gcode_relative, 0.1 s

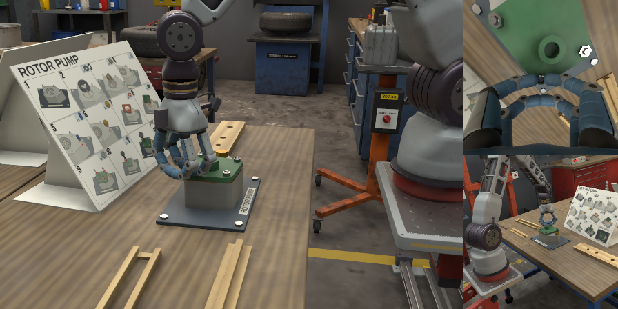R 780 163 73, 1 0 -100, -83 55 -1, 8, tips 18 -11 130, 18 12 131, -18 4 130, -18 -6 129. Base. Camera 554 924 405, 16 -92 -34, -98 -18 1

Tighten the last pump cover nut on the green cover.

G91 G1 X1.5 Y-1.0 Z0.1 A0.3 B-0.2 C-5.7 S0.0
